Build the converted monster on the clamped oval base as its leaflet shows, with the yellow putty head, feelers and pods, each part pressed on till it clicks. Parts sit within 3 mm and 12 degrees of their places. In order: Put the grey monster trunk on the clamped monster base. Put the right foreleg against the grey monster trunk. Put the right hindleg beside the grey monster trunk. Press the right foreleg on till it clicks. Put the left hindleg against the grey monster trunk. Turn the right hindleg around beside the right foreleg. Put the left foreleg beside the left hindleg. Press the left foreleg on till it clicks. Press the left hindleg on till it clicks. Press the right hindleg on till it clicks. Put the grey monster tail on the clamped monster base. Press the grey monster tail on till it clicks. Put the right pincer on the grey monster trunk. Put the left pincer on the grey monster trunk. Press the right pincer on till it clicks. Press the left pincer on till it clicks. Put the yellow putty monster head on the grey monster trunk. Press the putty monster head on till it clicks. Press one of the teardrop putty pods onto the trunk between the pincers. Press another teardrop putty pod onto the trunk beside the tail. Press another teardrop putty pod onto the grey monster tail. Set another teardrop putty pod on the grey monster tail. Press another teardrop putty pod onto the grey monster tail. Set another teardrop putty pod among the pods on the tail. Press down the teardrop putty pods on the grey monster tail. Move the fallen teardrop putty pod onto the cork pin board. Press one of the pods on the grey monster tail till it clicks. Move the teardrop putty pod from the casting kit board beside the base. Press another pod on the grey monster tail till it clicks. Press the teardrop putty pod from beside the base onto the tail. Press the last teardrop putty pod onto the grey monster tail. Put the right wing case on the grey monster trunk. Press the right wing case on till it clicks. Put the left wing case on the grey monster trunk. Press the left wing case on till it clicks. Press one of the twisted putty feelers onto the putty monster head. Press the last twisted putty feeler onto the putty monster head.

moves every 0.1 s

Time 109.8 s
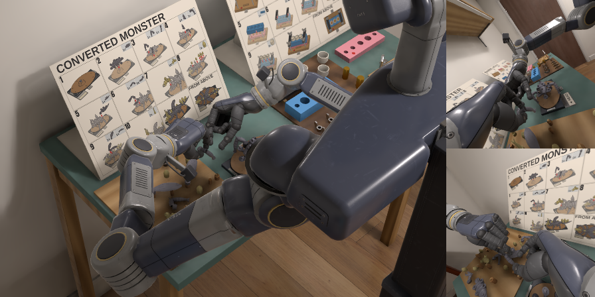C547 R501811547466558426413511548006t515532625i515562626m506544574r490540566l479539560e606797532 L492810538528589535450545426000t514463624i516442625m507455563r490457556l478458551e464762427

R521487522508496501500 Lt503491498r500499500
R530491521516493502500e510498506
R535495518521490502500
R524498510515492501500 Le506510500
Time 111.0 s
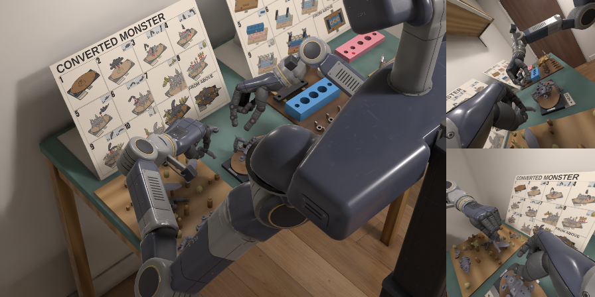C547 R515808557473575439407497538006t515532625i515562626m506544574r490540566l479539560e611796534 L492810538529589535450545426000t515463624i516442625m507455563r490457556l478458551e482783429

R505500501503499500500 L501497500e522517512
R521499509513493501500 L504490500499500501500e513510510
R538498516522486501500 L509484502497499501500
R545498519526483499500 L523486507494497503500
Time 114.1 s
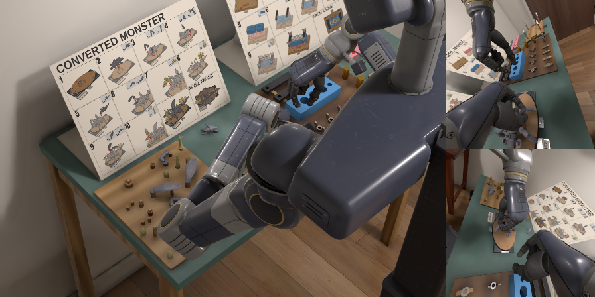C547 R553809577500600500402500479006t515532625i515562626m506544574r490540566l479539560e622794536 L535820552498600502466501406000t515463624i516442625m507455563r490457556l478458551e487784461

L500500498503500501500
L501499498502501501500
L501499498502500501500
L501499498503500502500
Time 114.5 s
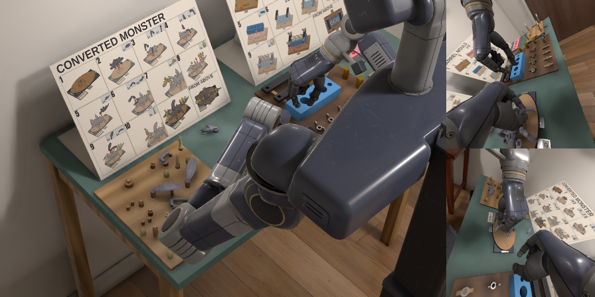C547 R553809577500600500402500479006t515532625i515562626m506544574r490540566l479539560e622794536 L535820552497600506466505406000t515463624i516442625m507455563r490457556l478458551e488785459

hold
L500500498502500501500
L500500498503500501500
L501499498503500501500
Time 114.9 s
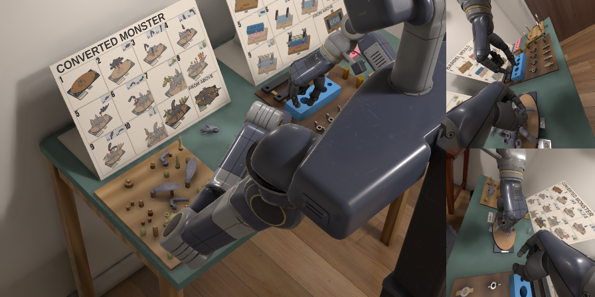C547 R553809577500600500402500479006t515532625i515562626m506544574r490540566l479539560e622794536 L535820552495599510465507407000t515463624i516442625m507455563r490457556l478458551e489786457

L501499498502500501500
L501499498502500501500
L501500498502500501500
hold
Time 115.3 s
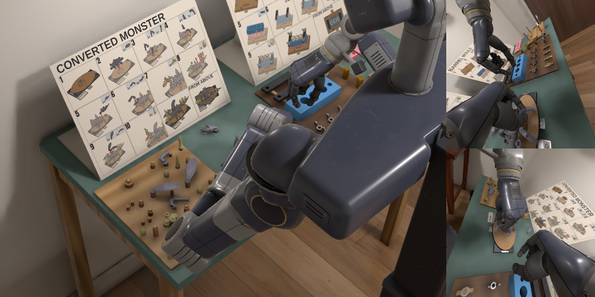C547 R553809577500600500402500479006t515532625i515562626m506544574r490540566l479539560e622794536 L535820552493599512465509407000t515463624i516442625m507455563r490457556l478458551e490787456

hold
L500500499
L500502499
L500503499
L500503499
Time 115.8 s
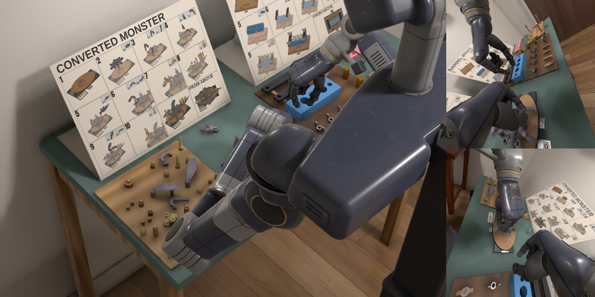C547 R553809577500600500402500479006t515532625i515562626m506544574r490540566l479539560e622794536 L535821552493599513465509407000t515463624i516442625m507455563r490457556l478458551e490787455

L500503499
L499502499
hold
L500500499
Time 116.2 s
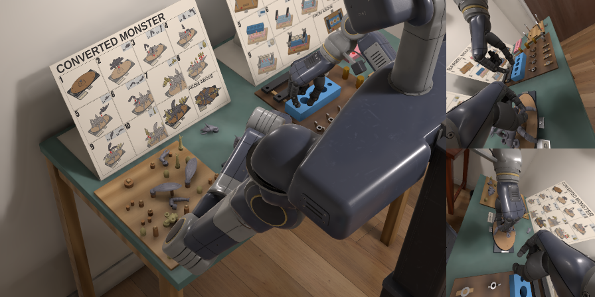C547 R553809577500600500402500479006t515532625i515562626m506544574r490540566l479539560e622794536 L535822552493599512465509407000t515463624i516442625m507455563r490457556l478458551e490788455

hold
hold
Lt501493497i501506498
Lt500497499i500502499
Lt500501500i500499500
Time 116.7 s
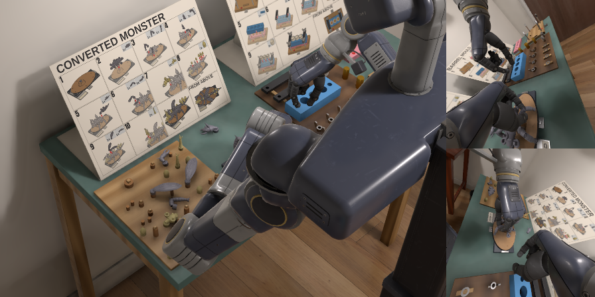C547 R553809577500600500402500479006t515532625i515562626m506544574r490540566l479539560e622794536 L535822552493599512465509407001t515464624i516441625m507455563r490457556l478458551e490788455

Lt500502500i500498500
Lt500502500i500498500
hold
Lt500501500
Lt501502500m500501504r500502503l500501501
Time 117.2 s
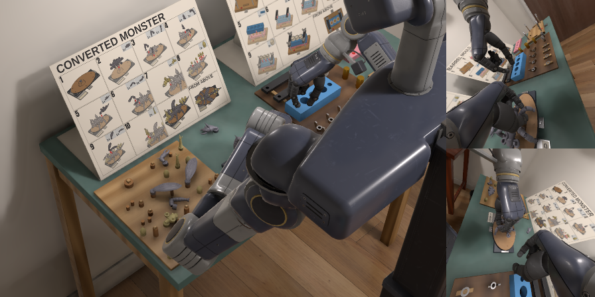C547 R553809577500600500402500479006t515532625i515562626m506544574r490540566l479539560e622794536 L535822552493599512465509407004t515466624i516439625m507455563r490457556l478458551e490788455

Lt500502500r500501503l501502505
L500496498t500502500m500501508r500502506l500501504
L500492498r500500504l500501503
L500486499r500501502l500500502
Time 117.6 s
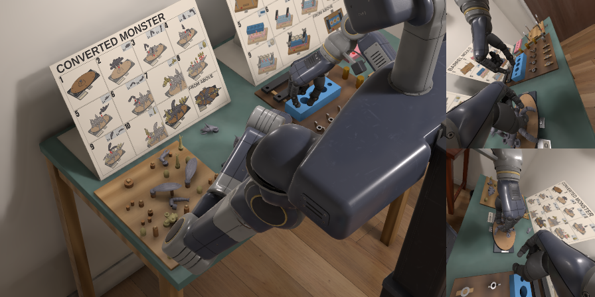C547 R553809577500600500402500479006t515532625i515562626m506544574r490540566l479539560e622794536 L535820552493599513465509407006t515468624i516438625m507457570r490459562l478460555e490787455

L500480499500501500500m499500502r500500502
L499478498499506501500m499500502l500500502
L498480496498511501500m500500502r500500502
L496487494497519501500m500500502r500500502l500500502e478480509
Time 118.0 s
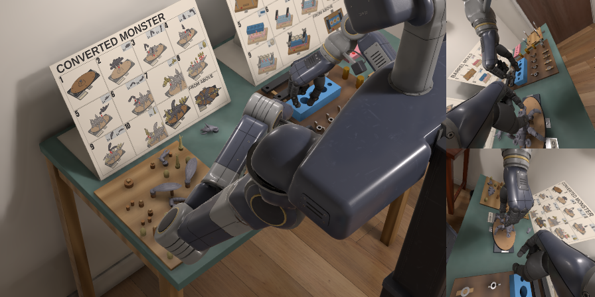C547 R553809577500600500402500479006t515532625i515562626m506544574r490540566l479539560e622794536 L535813552493599512459508409006t515468624i516438625m506457572r490459563l478460557e486783459

L494495493496525501500
L493499492495528501500i500499500r500500502l501500501
L493500491495529500500r500501501
L493499492495530500500l501501501
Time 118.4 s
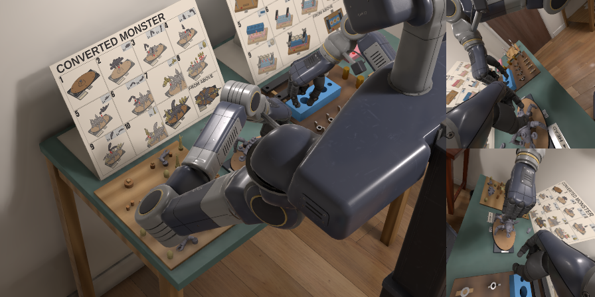C547 R553809577500600500402500479006t515532625i515562626m506544574r490540566l479539560e622794536 L532811548495600507425501434006t515468624i516438625m506457574r490459566l479460559e477774463

L494499492495530500500
L494500492496528499500
L494500492496526499500
L496501494497522499500
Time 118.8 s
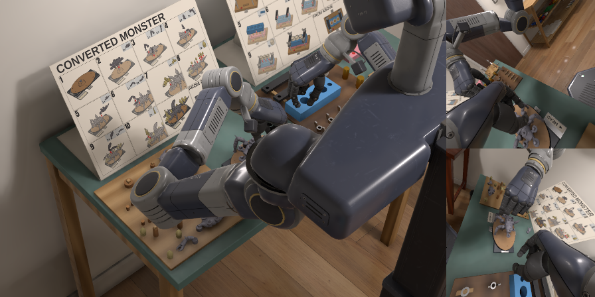C547 R553809577500600500402500479006t515532625i515562626m506544574r490540566l479539560e622794536 L529811545498600502404499471006t515468624i516438625m506457574r490460566l479461560e476769469

L497504495498517499500
L498510496499509499500
L499512498
L500508499
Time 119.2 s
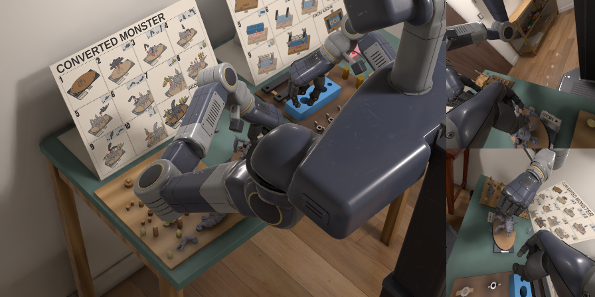C547 R553809577500600500402500479006t515532625i515562626m506544574r490540566l479539560e622794536 L529815544500600500401500486006t515468624i516438625m506457574r490460566l479461560e477769472

L500503499500500501500
hold
L500499499500500500500
L501500499e498497501
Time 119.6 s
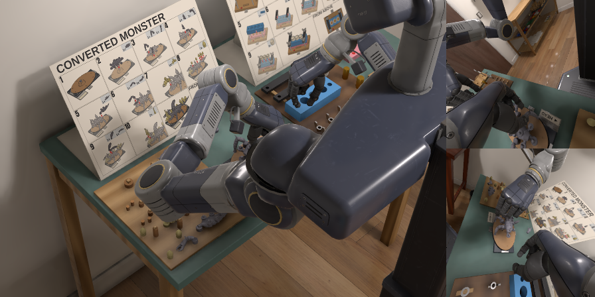C547 R553809577500600500402500479006t515532625i515562626m506544574r490540566l479539560e622794536 L529815544499600500401499487006t515468624i516438625m506457574r490460566l479461560e477769472

L501505499
L500510498
L501512498
L500511499
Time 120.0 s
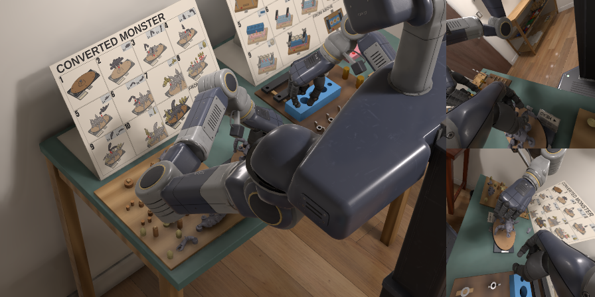C547 R553809577500600500402500479006t515532625i515562626m506544574r490540566l479539560e622794536 L529819544499600500401499486006t515468624i516438625m506457574r490460566l479461560e478769472

L500509499500500499500
L501506499
L501503499
hold
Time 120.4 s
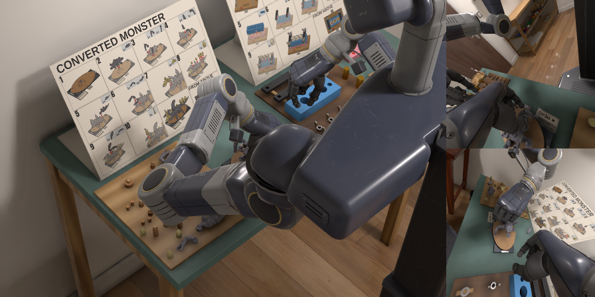C547 R553809577500600500402500479006t515532625i515562626m506544574r490540566l479539560e622794536 L529822544500600500401500486006t515468624i516438625m506457574r490460566l479461560e479771471

hold
hold
Lt500496500i500503500
hold
Lt500496500
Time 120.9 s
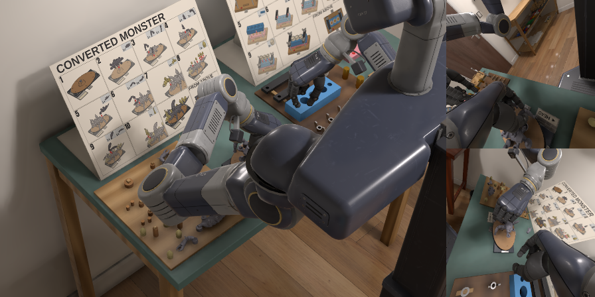C547 R553809577500600500402500479006t515532625i515562626m506544574r490540566l479539560e622794536 L529822544500600500401500486003t515466624i516440625m506457574r490460566l479461560e479771471

Lt500496500i500503500
Lt500501500i500503500
Li500503501
Lt500497499i500501500
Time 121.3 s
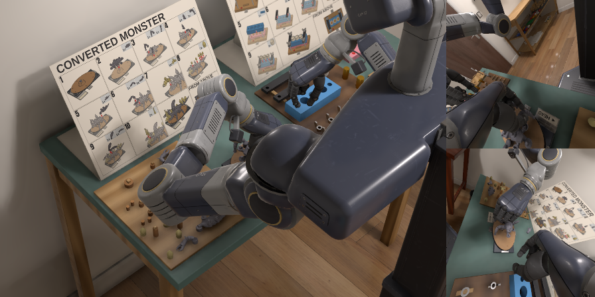C547 R553809577500600500402500479006t515532625i515562626m506544574r490540566l479539560e622794536 L529822544500600500401500486002t515466625i516442626m506457574r490460566l479461560e479771471

Lt501491498i501504498m500500498r500500498l500499498
R502499497500503500500 Li501505497m500500497r500500497l500500497
R505498495500506500500 Lt500493498i501505498m500500497r500500497
R510497493500511500500 L500498498m500500497r500500497l500500498
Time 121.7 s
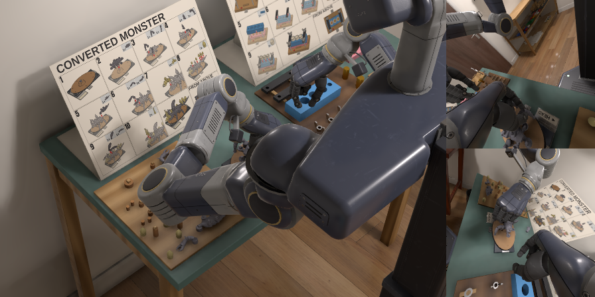C547 R554808576500600500401500485006t515532625i515562626m506544574r490540566l479539560e621795533 L529822544500600500401500486000t515463624i516442625m506457571r490460563l479461557e479771471

R514497491500516500500 L500495498m500500497r500500497l501499498
R518496489500521500500 L501490499m500500497l501499498
R521495487500525500500 L501486499i501506498m500500497r500499498l500499498
R523495486500528500500 L500478499m500500497r500499498
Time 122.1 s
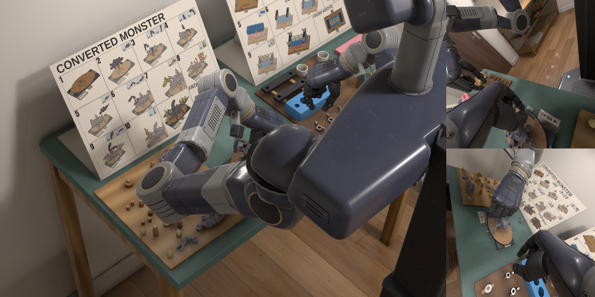C547 R563807571499600500402499519006t515532625i515562626m506544574r490540566l479539560e616799517 L529817544500600500401500486000t515463624i516442625m506456567r490460560l479460554e478770472

R524494485500529499500 L499468498t501496499i500504499e492486505
R523494486500528499500 L499465500500494500500m500499500
R523495486500527499500 L499469503500485500500m500500501r499499500
R521496487500525499500 L498478505500477501500
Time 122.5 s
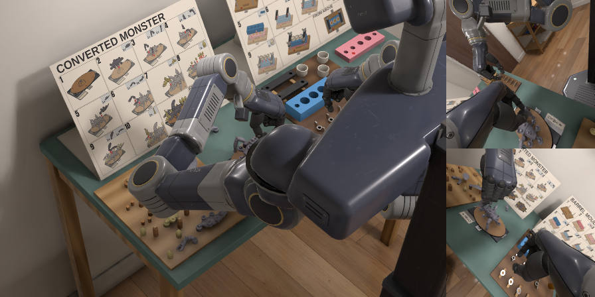C547 R572804566499600500418500558006t515532625i515562626m506544574r490540566l479539560e599799494 L529804545500600500404500472000t515463624i516442625m506456567r490459559l479460554e474765472

R518496489500521499500 L498490506500472501500
R513497492500515499500e478490478 L498498507500470500500
R509498495500510499500e484492486 L499500507501470500500
R506499497500506500500e492496492 L499500507501470500500
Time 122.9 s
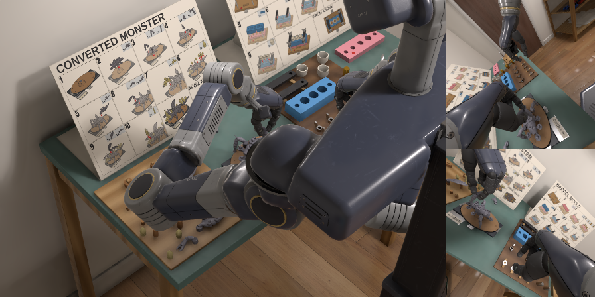C547 R577803563500600500432500574006t515532625i515562626m506544574r490540566l479539560e589794484 L527802548499600500426500433000t515463624i516442625m506456567r490458559l478460554e473768466

L498499508501469500500i501506498
L498499507501469500500t502494499i501507498e503506496
R501500499 L498499507501469500500i501508498m500499499r500499499l500500499e505506500
L499500507501469500500t502492498m500499498r500499498l500499498e509508504
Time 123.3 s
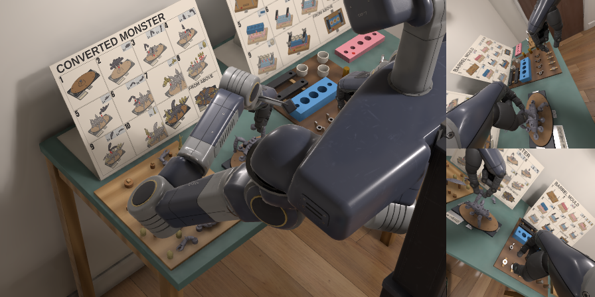C547 R578803563500600500433500574006t515532625i515562626m506544574r490540566l479539560e588794483 L526802552499600501464500407000t515463625i516443625m506456566r490458559l478459554e474771464

L499500507501469500500t501490497i501509497m500499497
L498500507501469500500r500499498l500499498
L498500507501469500500m500500498
L498499508501469500500
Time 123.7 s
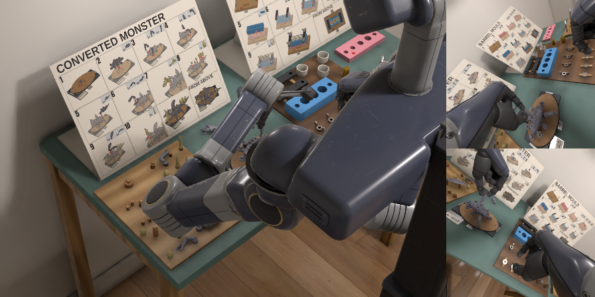C547 R578803563500600500433500574006t515532625i515562626m506544574r490540566l479539560e588794483 L525803555499600502504502400000t515463624i516443625m507455564r490457557l478458551e481775468

L498499508500469500500e515500521
L498500507501470500500e515498522
L498500507501470500500t502491497i501507497r500500499e518498522
L498499507501469500500t502490497i501508497e520498523
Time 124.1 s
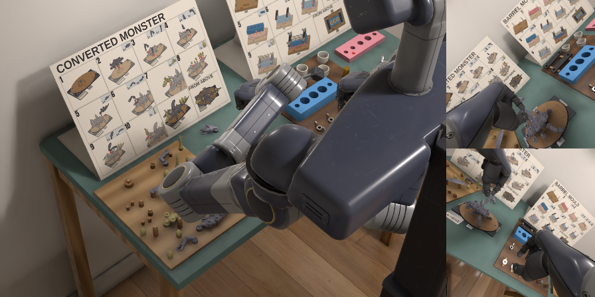C547 R578803563500600500433500574006t515532625i515562626m506544574r490540566l479539560e588794483 L524802559499600502553502415000t515463624i516442625m507455563r490457556l478458551e488775477

L498499507501469500500t502494498i501505498e521496524
L498499507501469500500t501496499i500503499m500500502r500501501l501501501e522494524
L498499508501469500500m500500503r500501503l501501502e523493523
L498500507501470500500m500501503l501501503e524492522
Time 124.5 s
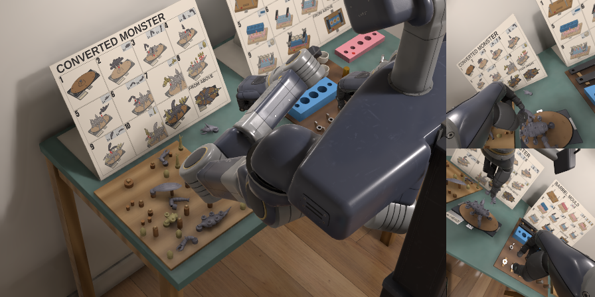C547 R578803563500600500433500574006t515532625i515562626m506544574r490540566l479539560e588793483 L523802562498600503586503449000t515463624i516442625m507455565r490458558l478459552e497773487

L498500507501470500500m500501502e524491521
L498499507502469499500e524489521
L498499507502469499500i501505499m500500501r500500501
L498506506501473500500t501494498i501506498
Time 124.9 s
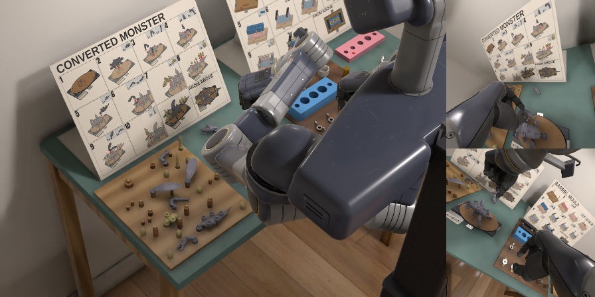C547 R578803563500600500433500574006t515532625i515562626m506544574r490540566l479539560e588794483 L522803566498600504600503493000t515463624i516442625m507456567r490458560l479460554e508768496

L498519504501478500500t501493498i501507498m500499500r500500499l500500499
L499528502501485500500t501492498i501508498m500499498r500500498
L499531500t501491497r500499497l500499498
L500527499t501492498m500500497
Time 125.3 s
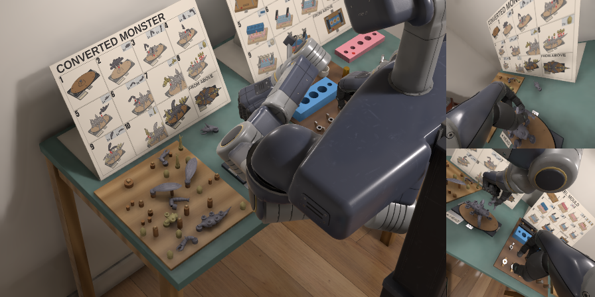C547 R578803563500600500433500574006t515532625i515562626m506544574r490540566l479539560e588794483 L521815567497600504599503511000t515463624i516442626m507455565r490457557l478459552e515768498

L500520499t501494498i501506498m500500498
L500511499t501495498m500500499
Lt501496499i501504499m500500502r500501501l501500501
Lr500501502l501501502
